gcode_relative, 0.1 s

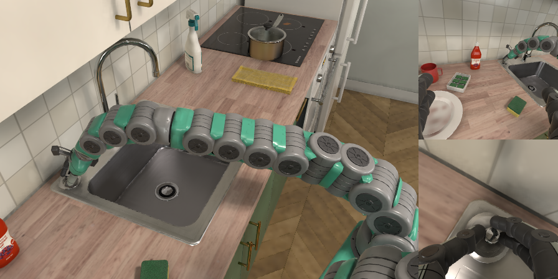R 877 237 942, 53 28 -80, 70 -67 23, 9, tips 0 -12 145, 12 10 146, -12 19 147. L 221 508 1252, 94 -17 -29, -14 -99 9, 126, tips 0 75 145, 12 -74 147, -12 -74 147. Camera 30 541 1754, 51 -57 -64, -75 -66 0

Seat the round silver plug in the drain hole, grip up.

T1 G91 G1 X-0.3 Y-0.4 Z5.7 A0.0 B0.0 C0.0 S0.0
T1 M100 (thumb) 0.0 1.2 -0.1
